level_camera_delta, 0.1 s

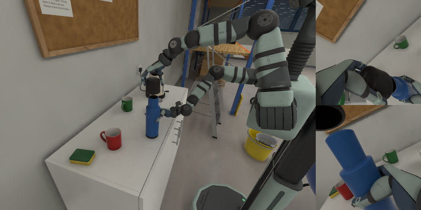R -12 460 681, -73 26 -63, -65 0 76, 68, tips 13 -2 105, 18 81 106, 3 77 105, -10 79 102. L -12 258 680, 1 100 0, 99 -1 -11, 74, tips 13 9 104, 17 -77 105, 4 -77 105, -10 -73 102. Camera 589, 3 49 87, 100 -5 0

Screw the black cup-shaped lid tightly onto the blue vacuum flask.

R499500500500500500485t499538498i500482502m500483497r500490501 L507509512501496501485t500490502i500508501m500505499r500501500
